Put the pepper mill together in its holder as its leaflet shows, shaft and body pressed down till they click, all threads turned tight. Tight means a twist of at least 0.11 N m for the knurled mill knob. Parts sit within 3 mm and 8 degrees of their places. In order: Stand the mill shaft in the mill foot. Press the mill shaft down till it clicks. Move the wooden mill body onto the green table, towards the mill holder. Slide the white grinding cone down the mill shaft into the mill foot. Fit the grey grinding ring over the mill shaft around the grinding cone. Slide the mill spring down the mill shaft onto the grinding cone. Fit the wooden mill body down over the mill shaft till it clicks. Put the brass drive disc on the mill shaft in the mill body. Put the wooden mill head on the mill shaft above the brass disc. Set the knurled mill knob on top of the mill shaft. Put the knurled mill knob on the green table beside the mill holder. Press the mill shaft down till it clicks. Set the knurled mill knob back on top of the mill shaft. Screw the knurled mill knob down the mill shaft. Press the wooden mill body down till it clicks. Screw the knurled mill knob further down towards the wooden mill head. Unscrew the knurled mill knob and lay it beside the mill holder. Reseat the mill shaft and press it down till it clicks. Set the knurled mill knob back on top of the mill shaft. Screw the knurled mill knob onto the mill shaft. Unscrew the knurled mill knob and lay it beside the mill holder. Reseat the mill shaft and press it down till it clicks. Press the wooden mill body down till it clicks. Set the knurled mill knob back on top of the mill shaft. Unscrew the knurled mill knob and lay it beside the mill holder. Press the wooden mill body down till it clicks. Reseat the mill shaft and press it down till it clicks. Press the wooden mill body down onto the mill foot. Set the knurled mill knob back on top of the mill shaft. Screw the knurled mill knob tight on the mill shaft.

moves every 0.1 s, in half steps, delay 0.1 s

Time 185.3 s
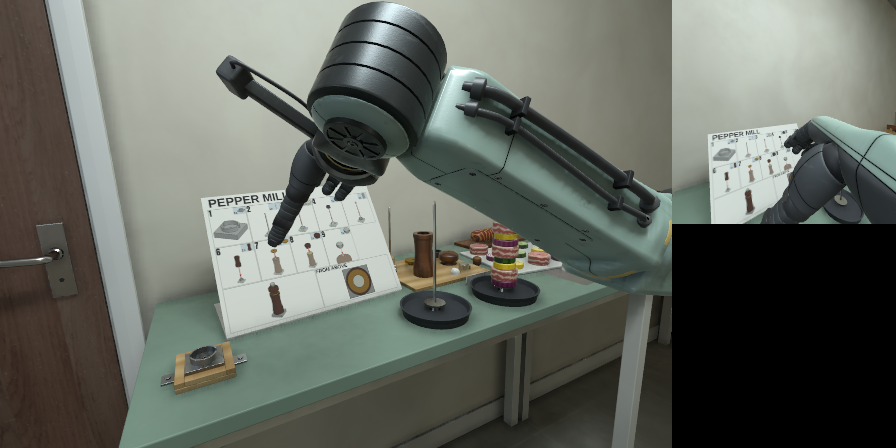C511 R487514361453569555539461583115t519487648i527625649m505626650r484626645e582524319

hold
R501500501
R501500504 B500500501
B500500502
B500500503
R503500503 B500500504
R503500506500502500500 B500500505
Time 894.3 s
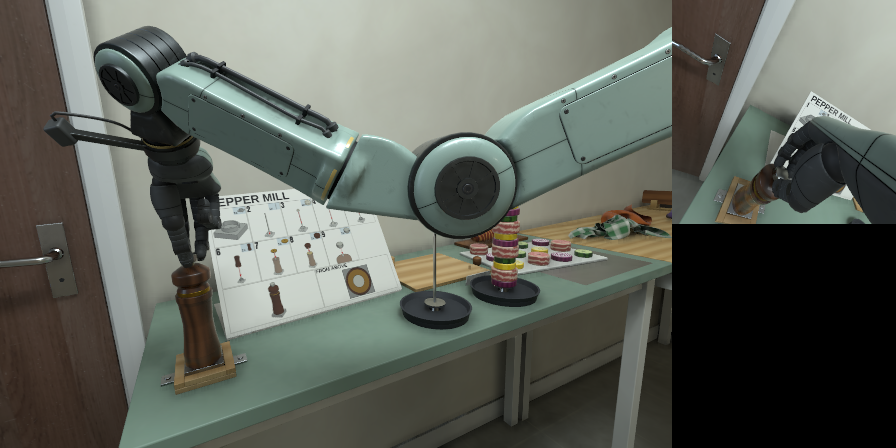C511 R441531371499600500495500600013t519541647i531575649m506572649r487552568e526503335

R499518498500542497500
R499518498500526497500
hold
R500518500499502498500
hold
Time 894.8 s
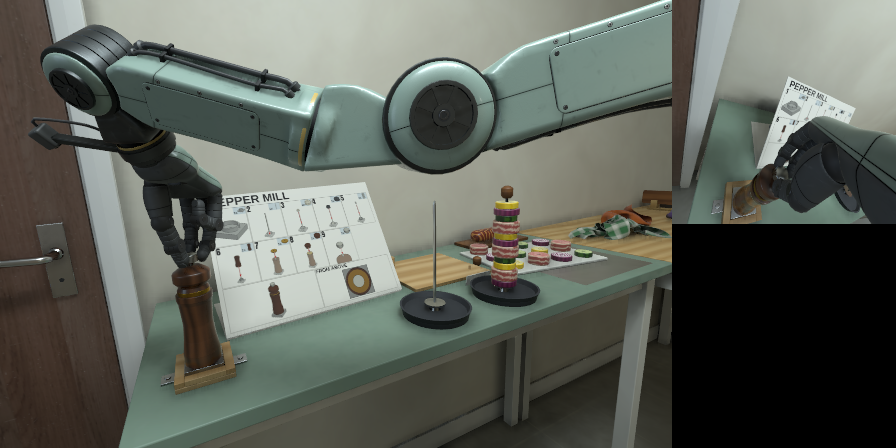C511 R440531371499600501520500598013t519541647i531575649m506572649r487552568e523492335

hold
R500514500
R500508500
R500506500
R501502502
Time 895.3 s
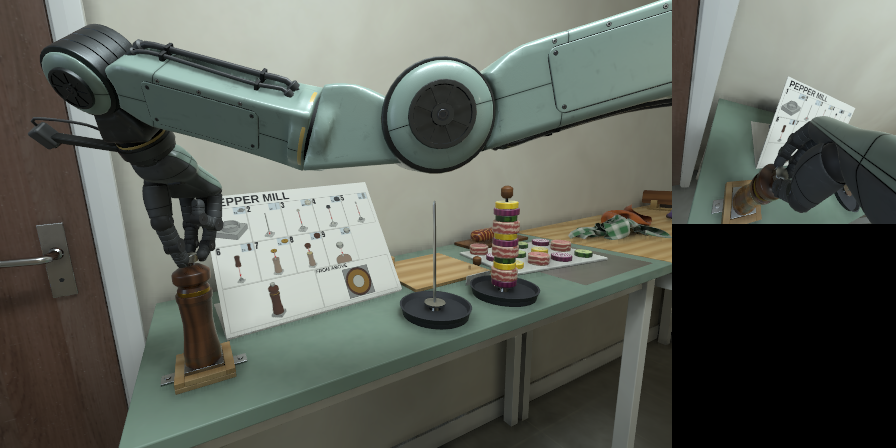C511 R440531371499600500520500598013t519541647i531575649m506572649r487552568e523492335

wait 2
Rt504526490i497485495m501487494
Rt502511497i499494498m501494498
Rt500499500i500501500m499500500
Rm499500500
Ri500501500m499501500
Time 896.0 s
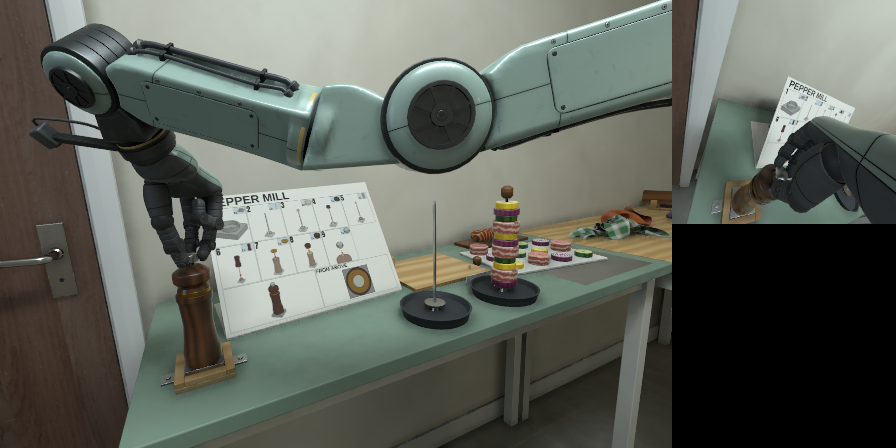C511 R441531371500600500520500598017t519538648i531577649m506573649r487552568e523492335

Rt500500499i500501500
Rt500499500i500502500m500502500
R500502500t500493500i500507500m501507500r500499502
Rt501490501i499508501m501510500r500498506
Ri499506500m502507500r500499506
Rt501496500i500501500r500499507
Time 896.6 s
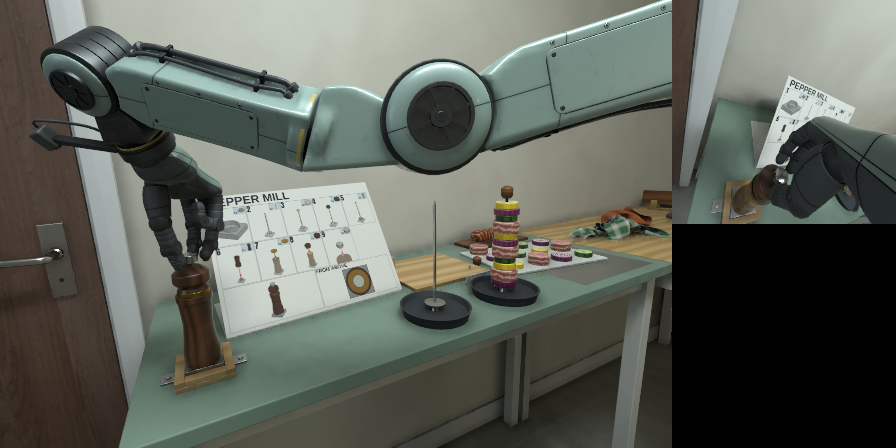C511 R440532371500600500520500598033t519531648i531584650m506581649r487550572e523492335

Rr500499506
Rt500501500i500498500r500498505
hold
hold
R500500500500484500500
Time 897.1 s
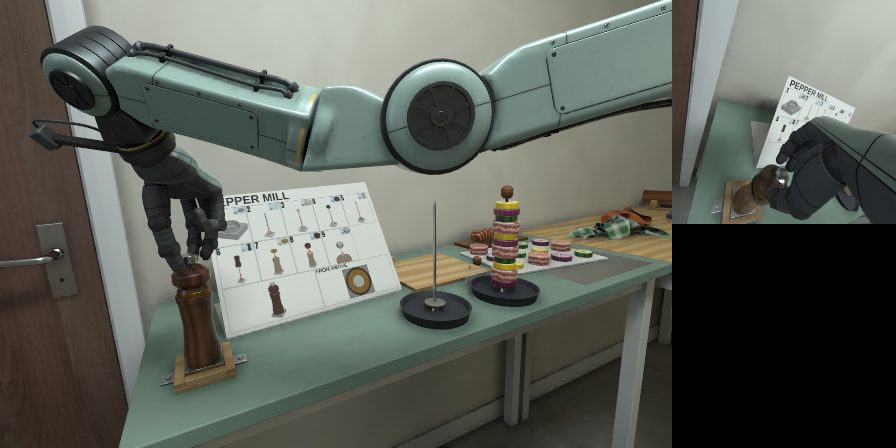C511 R440532371500600500520500598034t520530648i531583650m508583650r487548579e523492335

R500500500500466500500
R503500500500458500500
R501500502500450500500
R500500500500442500500
R500500500500440500500
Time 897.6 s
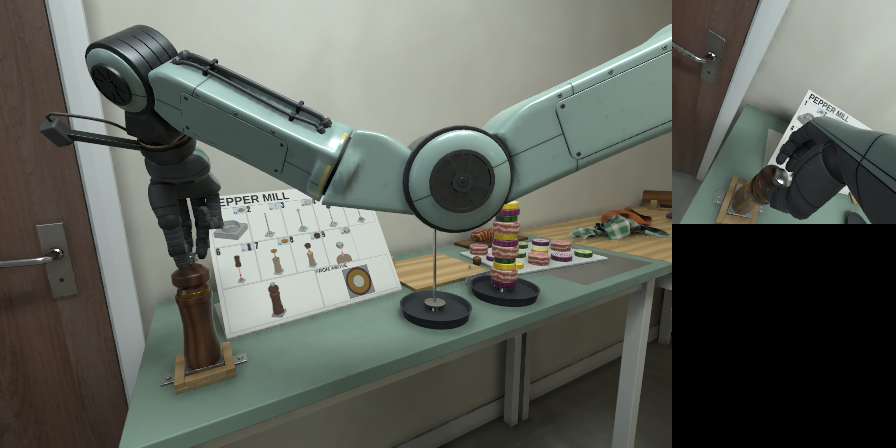C511 R440531371500600500476500597034t520530648i531583650m508583650r487548579e530510336

R501500502500434500500
R501500502500424500500
R501500502498420501500
R501500504497418500500
R500500503497416500500
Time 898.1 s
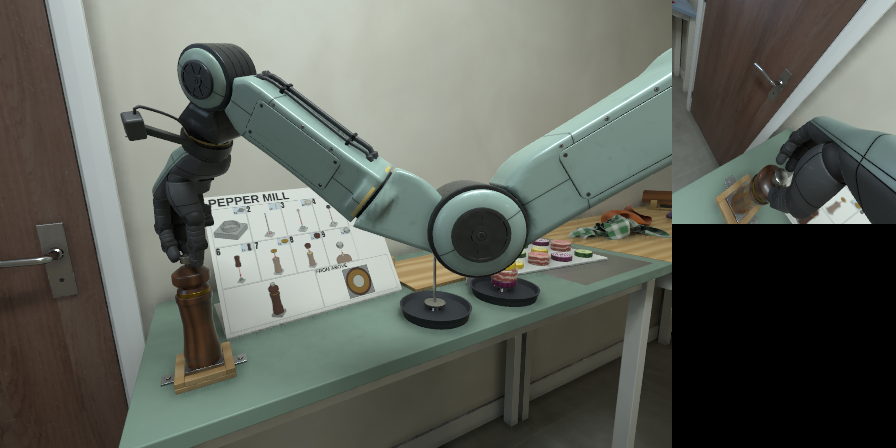C511 R441531372501600501418500557034t520530648i531583650m508583650r487548579e538522345

R498500501498418501500
R500500500498418501500
R501500502497418500500
R500498503497418500500
R498498501497422500500
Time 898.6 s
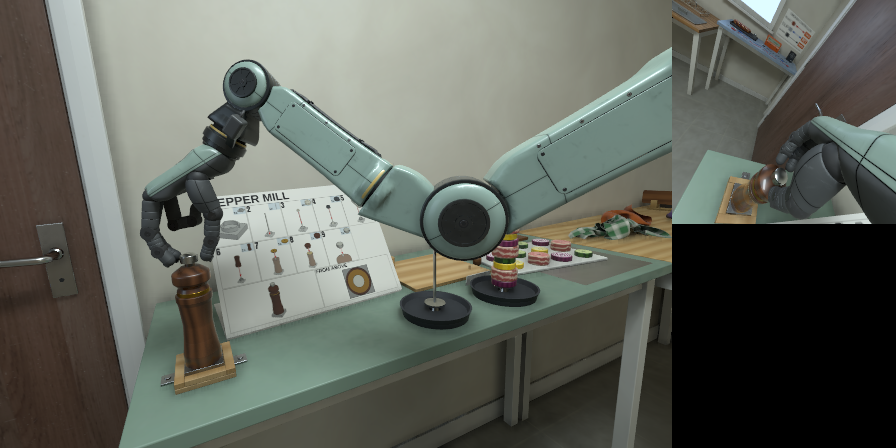C511 R441531372500600502402500480034t520530648i531583650m508583650r487548579e538518358

R498498501497430500500
R500500500496432498500
R500498500497438500500
R500498500497448500500
R500498500497458500500
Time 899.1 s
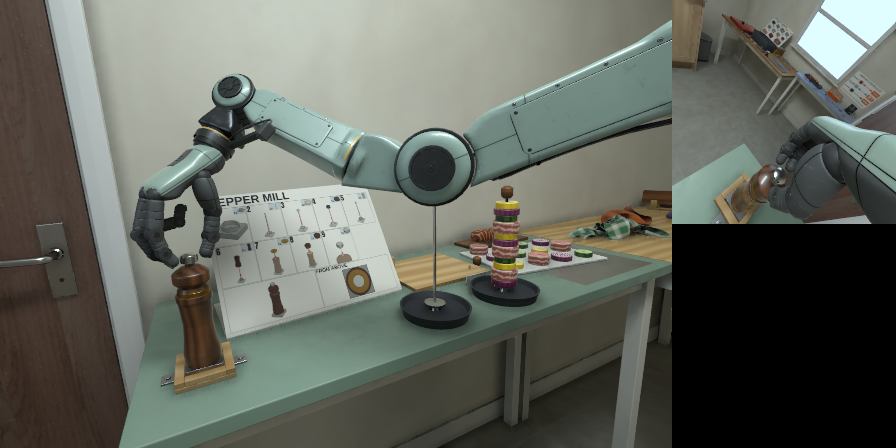C511 R440531372500600500432500427034t520530648i531583650m508583650r487548579e533501366

R501498502500478500500
R503498500500494500500
R502500499
hold
hold
Rt500499500i500501500
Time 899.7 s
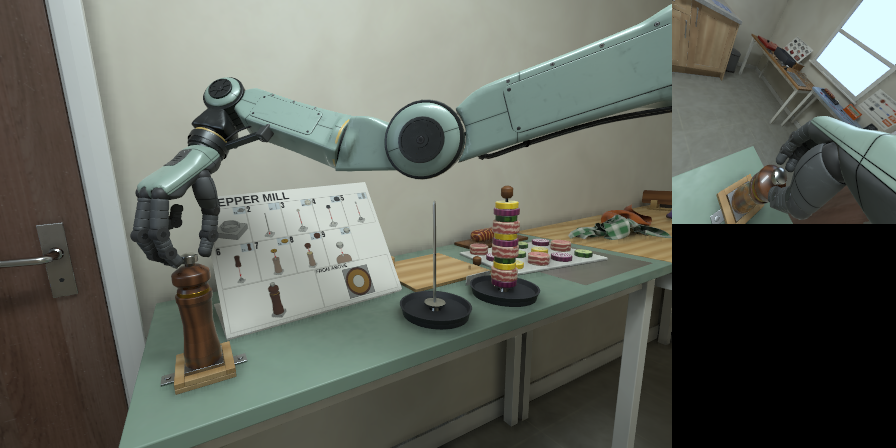C511 R440531372500600500440500420034t520530648i531583650m508583650r487548579e531496367

Rt500503500i500497500m500497500
Rt500504500i500496500m500496500
Rm500496500
Rt500503500i500496500m500496500
Rt500503500i500496500m500496500
Rt500503500i500496500m500496500
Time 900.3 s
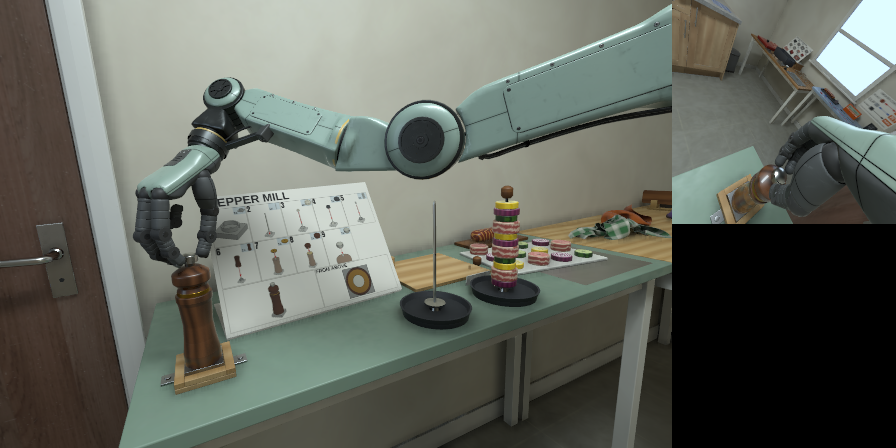C511 R440531372500600500440500420024t520534648i531577650m508577650r487548579e531496367

Rt500503500i500496500m500496500
Rt499503500i500496500m500496500
Rt499499500i500501500m500496500
Rm500495500
Rt501508498i499496499m500497499
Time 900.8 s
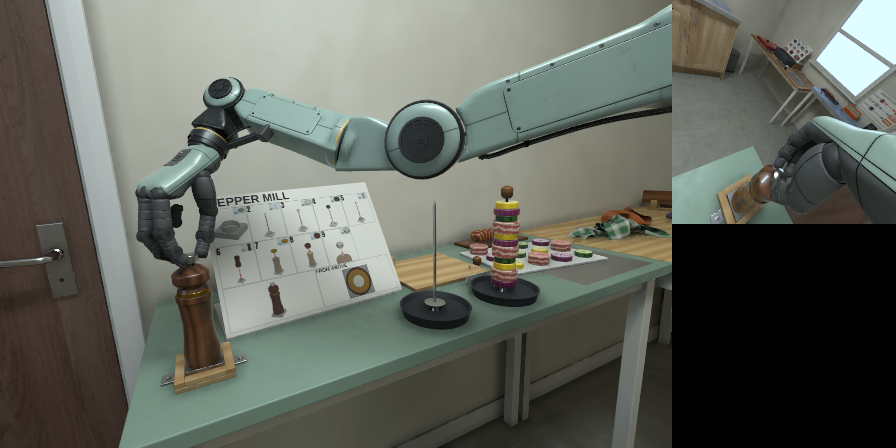C511 R440531372500600500440500420020t519535649i531575650m508572650r487548579e531496367

Rt502520494i499490497m500494496r500500497
Rt502518495i499491498m500495497r500500496
Rt502517495m500494497
Rt502519494i498490497m500492496r500500497
Rt502523493i498488496m499490496r500500497
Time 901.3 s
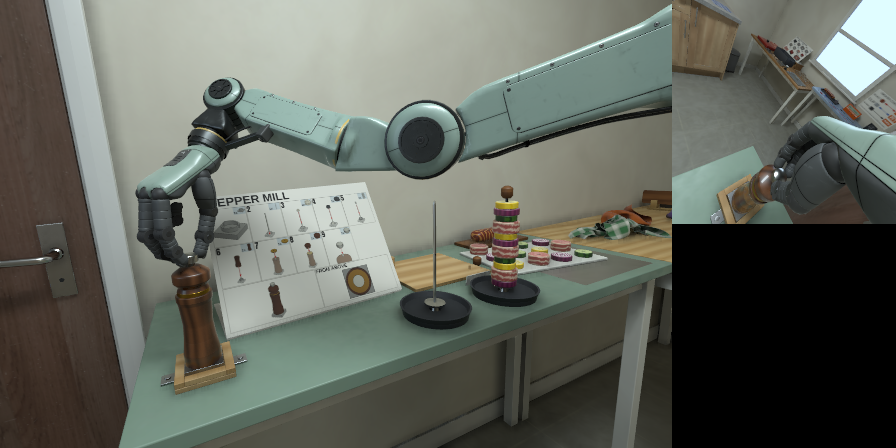C511 R440531372500600500440500420016t520538648i531574650m508572649r487548575e531496367

Rr500500497
Ri498487496m499490496r500501497
Rr500501497
R500496500
R498492501t503522492r500501497
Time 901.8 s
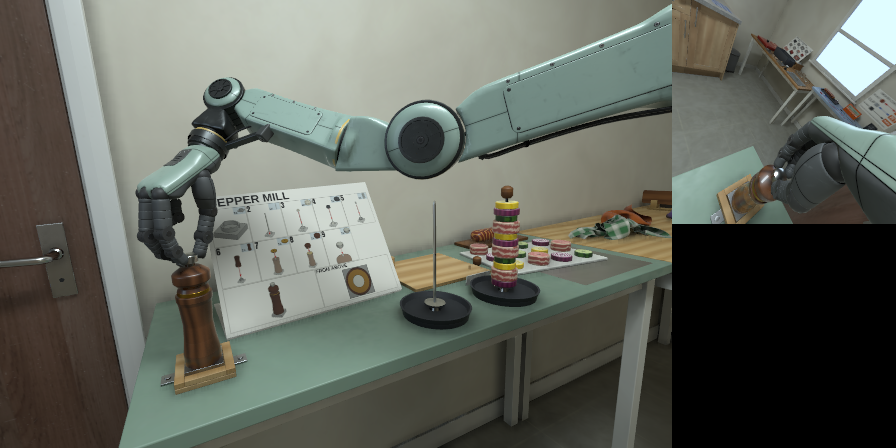C511 R440531372500600500440500420015t519539648i531574650m507571649r487549571e531496367

R498490501
R500492500
Rr500502499
hold
R500502500t504525491i497485495m500489495
R500506500t504529489i497483494m500487494
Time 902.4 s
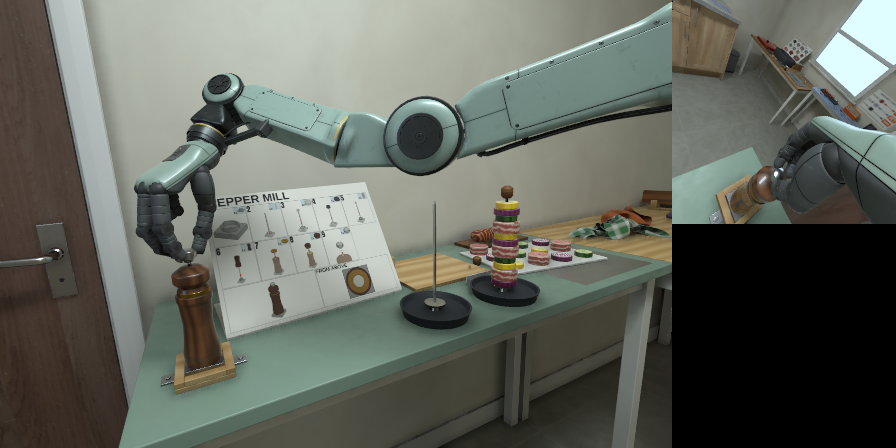C511 R440529372500600500440500420014t519539648i531574650m507571649r487552568e531494367

R500510500t504532487i497481493m500486493
R500510500
R502508499m499486493
R503514500
R500518500
